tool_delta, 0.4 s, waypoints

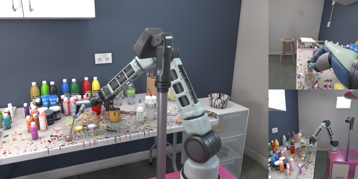R -334 468 1122, -41 74 -53, -91 -33 25, 0, tips 12 32 104, 17 41 105, 4 42 105, -10 38 102, -23 40 91. Camera 1358, 0 28 96, 100 1 0

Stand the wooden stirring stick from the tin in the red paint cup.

R496499504t501512496i500495499m500495497r499501500l500500501
